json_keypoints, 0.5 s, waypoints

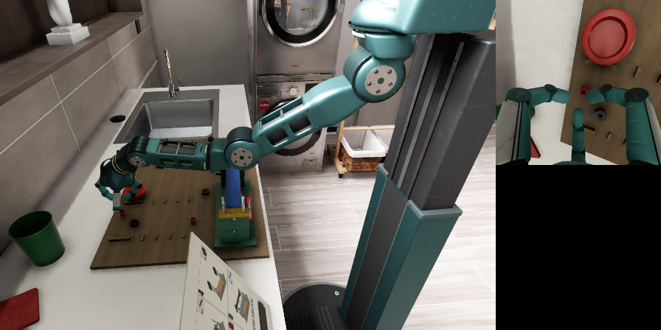R 746 -121 67, 25 -10 -96, -90 35 -27, 27, tips 0 -22 136, 19 11 136, -19 11 136. Base. Camera 408 619 672, -7 -83 -56, -99 10 -2
{"arm": {"points": [715.7, -109.6, 182.7, 767.2, -129.8, 73.6, 724.9, -113.1, 60.8], "thumb": [0.0, -22.2, 135.9], "index": [19.0, 11.0, 136.4], "middle": [-18.8, 10.9, 136.5]}, "base": [0.0, 0.0, 0.000]}

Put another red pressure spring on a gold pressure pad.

{"arm": {"points": [716.0, -109.7, 131.0, 768.1, -130.6, 22.3, 726.0, -113.6, 9.2], "thumb": [0.0, -21.4, 136.0], "index": [19.0, 11.1, 136.3], "middle": [-18.9, 11.0, 136.4]}}
